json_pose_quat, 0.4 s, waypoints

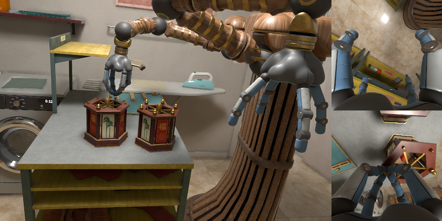R 690 58 210, 10 -2 -100, 82 57 7, 11, tips 0 -15 177, 15 0 177, 0 15 177, -15 0 177. L 201 656 340, 0 0 -100, 0 -100 0, 195, tips 0 110 179, 110 0 179, 0 -110 179, -110 0 179. Base. Camera 511 1218 544, -6 -94 -33, -99 2 10
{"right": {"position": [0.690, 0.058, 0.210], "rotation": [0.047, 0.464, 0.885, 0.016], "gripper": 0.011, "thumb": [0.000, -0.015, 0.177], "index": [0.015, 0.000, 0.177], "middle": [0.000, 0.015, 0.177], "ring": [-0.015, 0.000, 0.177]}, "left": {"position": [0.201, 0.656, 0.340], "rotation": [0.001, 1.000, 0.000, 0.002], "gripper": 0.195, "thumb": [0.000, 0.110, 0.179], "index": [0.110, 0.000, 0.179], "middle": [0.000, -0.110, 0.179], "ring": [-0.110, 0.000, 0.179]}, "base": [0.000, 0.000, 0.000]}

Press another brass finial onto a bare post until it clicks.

{"right": {"position": [0.689, 0.058, 0.198], "rotation": [0.041, 0.464, 0.885, 0.017], "gripper": 0.000, "thumb": [0.000, -0.010, 0.173], "index": [0.004, 0.000, 0.170], "middle": [0.000, 0.006, 0.171], "ring": [-0.003, 0.001, 0.171]}, "left": {"position": [0.202, 0.656, 0.340]}}
